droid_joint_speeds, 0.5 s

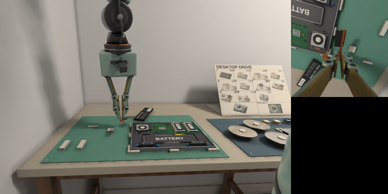R joints 54 37 132 108 -6 -80, 357 -514 77, 0 -18 -98, 99 13 -2, 6. Torso joints 149. Base. Camera 299 57 288, -7 -97 -25, -100 7 1

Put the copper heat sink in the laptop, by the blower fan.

[-0.02, 0.06, -0.10, 0.56, -0.49, 0.89, 1.00, 0.000, 0.000, 0.000, 0.000]
